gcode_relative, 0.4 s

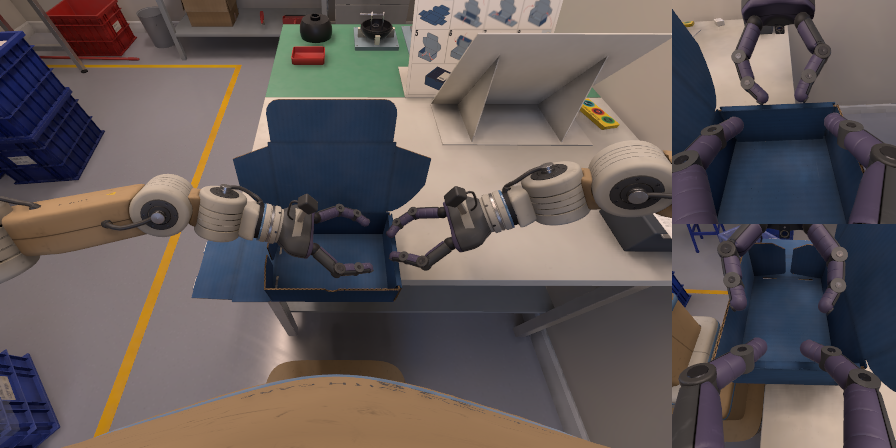R 341 -107 905, 0 81 -58, 100 -1 0, 30, tips 0 -24 146, 0 23 147. L 338 -49 910, 0 -93 -37, -100 0 0, 74, tips 0 45 146, 0 -45 147. Base. Head 0 56. Camera 94 -2 1337, 55 0 -83, 0 -100 0

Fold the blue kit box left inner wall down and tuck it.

T1 G91 G1 X9.6 Y50.6 Z-1.1 A-5.7 B-0.1 C0.0 S50.1
T1 M100 (thumb) 0.0 -3.6 -0.4
T1 M100 (index) 0.0 3.5 0.0
T2 G91 G1 X-13.6 Y93.5 Z15.2 A-0.9 B-4.1 C0.2 S59.9
T2 M100 (thumb) 0.0 -2.9 0.0
T2 M100 (index) 0.0 5.7 0.0
